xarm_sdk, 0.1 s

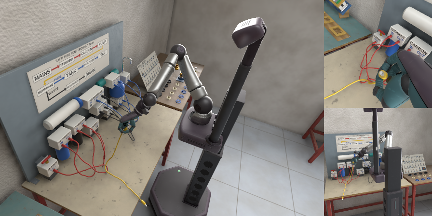R 412 315 295, -13 36 -93, 89 45 5, 0, tips 17 44 104, 19 52 106, 7 45 63, -10 43 56, -22 42 51. Base. Camera 44 1063 1161, 19 -76 -62, -93 -35 14
arm.set_servo_cartesian([412.0, 315.4, 295.3, 176.6, -22.0, 118.3])
arm.set_gripper_position(0)
arm.move_thumb(17.2, 43.9, 104.1)
arm.move_index(19.4, 52.2, 106.5)
arm.move_middle(6.7, 44.9, 62.7)
arm.move_ring(-10.5, 42.6, 55.9)
arm.move_little(-22.0, 41.9, 50.6)
base.move(0.0, 0.0, 0.0)

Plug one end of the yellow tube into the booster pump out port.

arm.set_servo_cartesian([416.4, 297.8, 341.1, 182.8, -25.8, 96.3])
arm.move_thumb(23.2, 69.4, 80.1)
arm.move_index(26.5, 24.0, 80.5)
arm.move_middle(6.7, 44.8, 62.7)
arm.move_ring(-10.2, 42.5, 56.1)
arm.move_little(-21.5, 41.5, 51.2)
